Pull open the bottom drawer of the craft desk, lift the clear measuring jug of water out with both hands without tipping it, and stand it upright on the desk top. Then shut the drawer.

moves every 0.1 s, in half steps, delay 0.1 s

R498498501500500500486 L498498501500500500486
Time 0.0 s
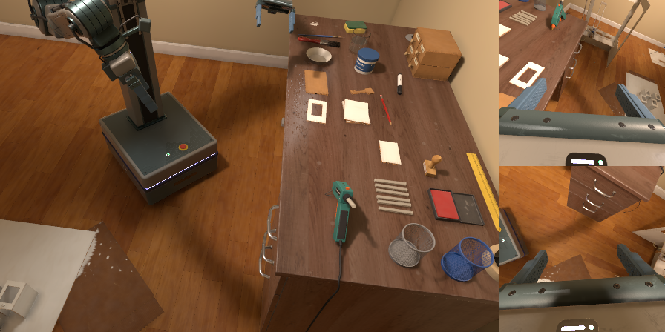C550 R448641414542591495538478410110e372627480 L532654531500547412402481489110e486614657

R502496499497498499500 L497496495
R510494497495496498472 L496492484500500500471
R524492494491492496500 L492484464499502503500
R539488493486488494461 L489476440497502504471
R555484489480482492500 L486468414498502505500
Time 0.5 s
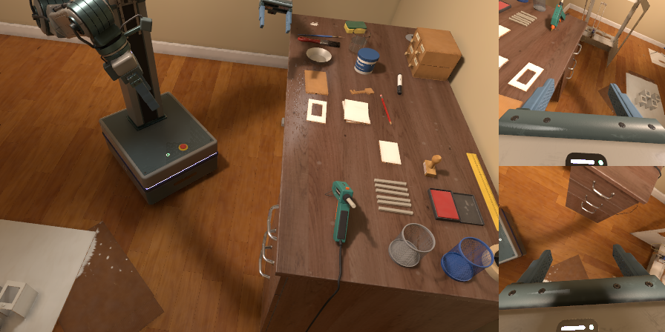C550 R450640413543590494539475411085e373627480 L531653529500547412403480490081e485616655

R568480487475478491486 L483462396498502505486
R576480485469476489500 L482458385501502506500
R577478484468476490486 L480456382501502506486
R578476485468476490500 L480454382501502506500
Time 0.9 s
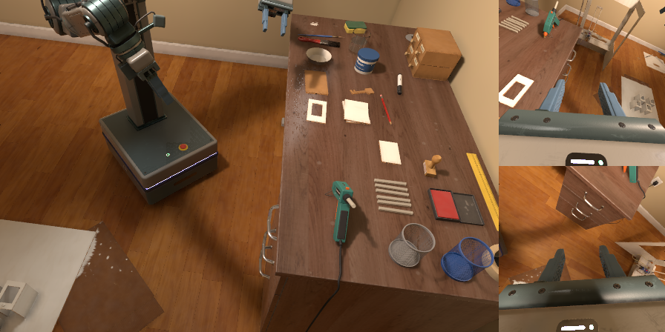C550 R460638411548587487548462421054e381626482 L529648513497546411403477491053e481626638

R579474487468476490494 L480452382502502508496
R579474487468476490500 L480450382504502507500
R579474487468476490500 L478450382504500507500
R579474487468476490500 L478450382504500507500
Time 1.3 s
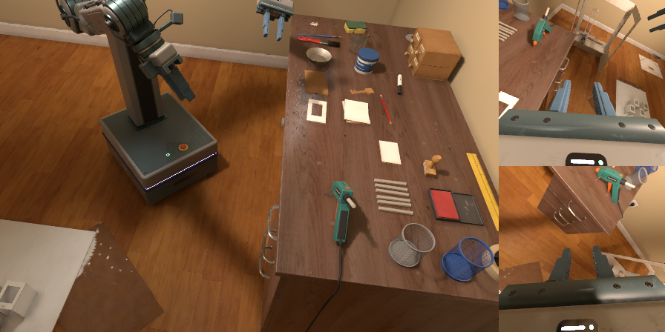C550 R474634408555581479555446437033e391625485 L526640493494547412404473492034e477634613

R580472489468476490500 L476450383506500506500
R580472489468476490500 L477450385506500506500
R581474491468476490500 L477448385506500508500
R581472491466476491500 L477448385506500508500
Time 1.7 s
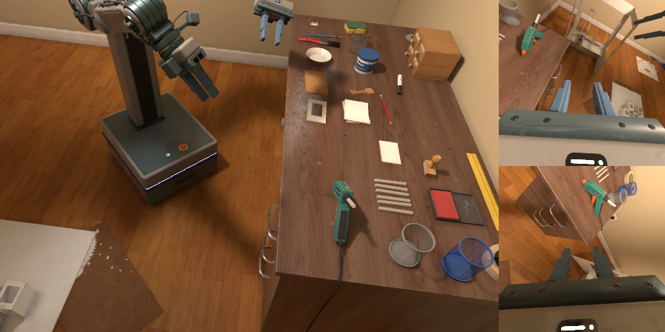C550 R488631406563573473560433457033e399622486 L523632473492549413405470491034e473635587

R580472493467476493500 L475448384506500508500
R576472494468478492500 L474450392507500505500
R570474495471480493500 L476454404507500505500
R554478496477484494500 L480462424
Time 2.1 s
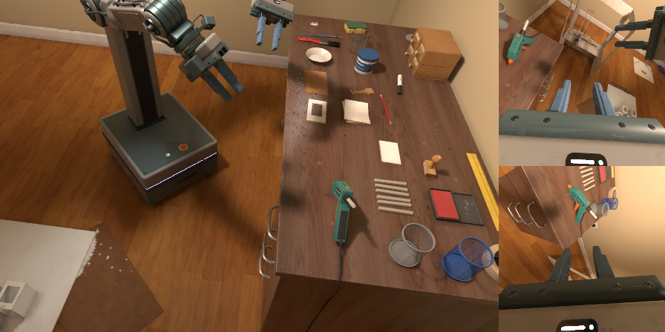C550 R502626404570564469561424479033e407619487 L519624453490552415407466490034e471630565

R540482499482490496500 L484470445504500503500
R523488501489494497500 L490480469
R511492503
hold
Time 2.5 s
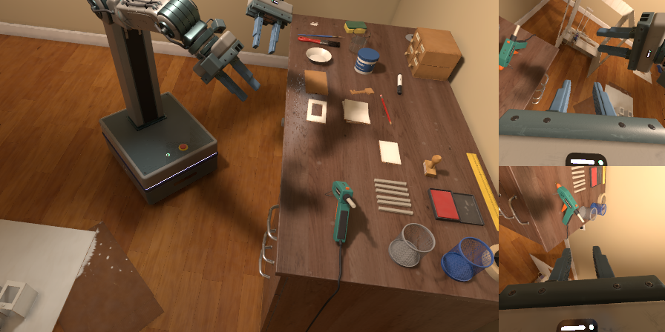C550 R510624403574559467560420493033e411616487 L516619442489555417407464489034e470625553

L498496501
hold
hold
hold
hold
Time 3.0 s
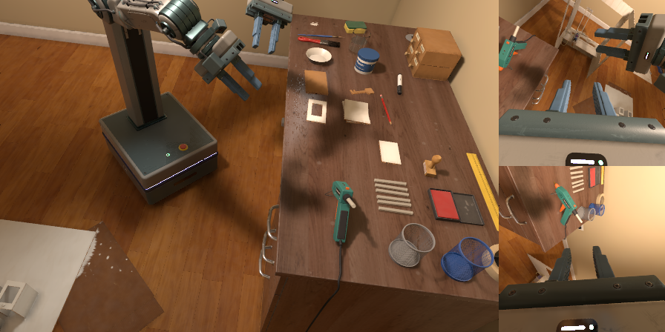C550 R511624403574558467560420494033e411616487 L516619441489555417407464489034e470624552

R497494504 L497496504
L497494504
hold
hold
hold
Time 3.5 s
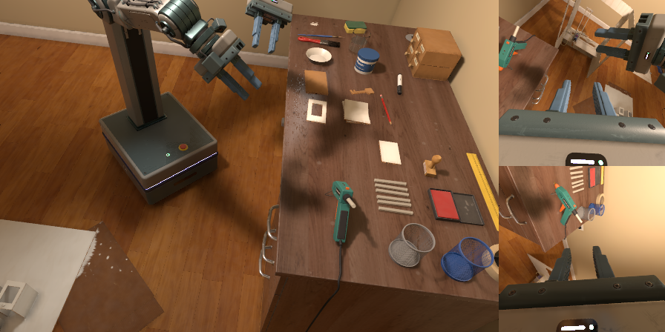C550 R510623404574558467560420494033e411616487 L516619441489555417407464489034e470624552

hold
R498498501 L499500503
R496504502e502504495 L499504503e502506499
R496512502e502514495 L499514503e502514499
R497522504e503524496 L499522503e503524496
R499530503e503532496 L498532501e503534496
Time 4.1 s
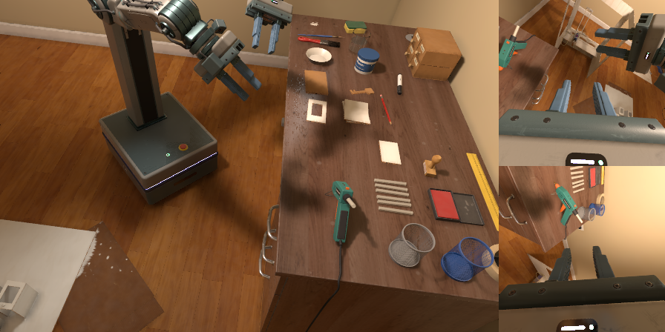C550 R510624404574558467560420493033e411617487 L516620441489555417407464489034e470625552

R501540502e503540496 L498540501e503542496
R500548500e502546495 L498548501e502548499
R498556501e500550496 L499556503e502552499
R498560501e499552498 L499560503e501554502
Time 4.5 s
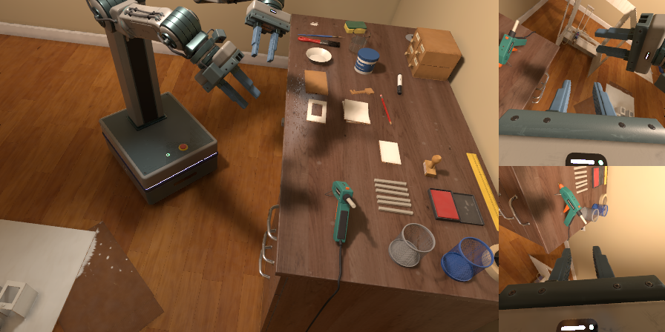C550 R510631404574558467560420493033e411624487 L516627441489555417407464489034e470632552

R497560504e499552498 L499560503e501554502
R499554503e501550497 L498554501e502552499
R499550503e501550497 L498550501e502552499
R498550501e502550495 L498550501e503552496
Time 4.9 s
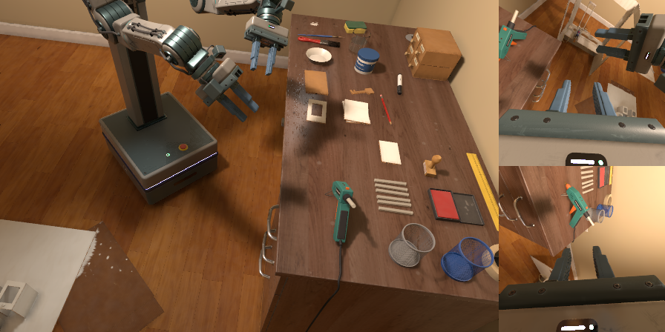C550 R510642404574558467560420494033e411633487 L516637441489554417407464489034e469641553

R498550501e502552495 L499550503e502552499
R498548501e502550495 L499548503e504552498
R499550503e503550496 L499550503e502552499
R499548503e503550496 L498550501e501552497
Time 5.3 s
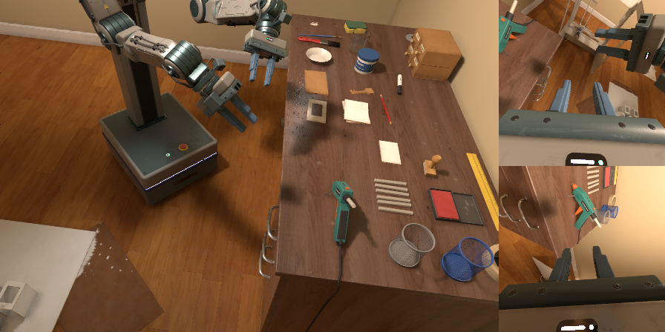C550 R510651404574558467560420493033e411642487 L516646441489555417407464489034e469650553

R499552503e501552497 L498552501e502552499
R498550501e501550497 L498550501e501552497
R498548501e503550496 L499548503e502552499
R498548501e502550495 L499548503e504552498
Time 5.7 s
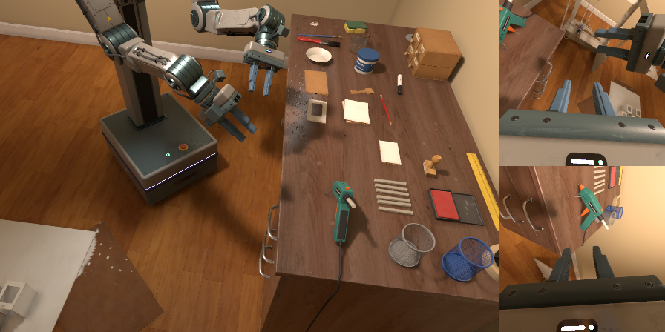C550 R510660404574558467560420494033e411651487 L516655441489555417407464489034e469659553

R498550501e501552497 L499550503e502552499
R499550503e501552497 L498552501e502552499
R499550503e501550497 L498550501e501552497
R499548503e503550496 L498548501e501552497
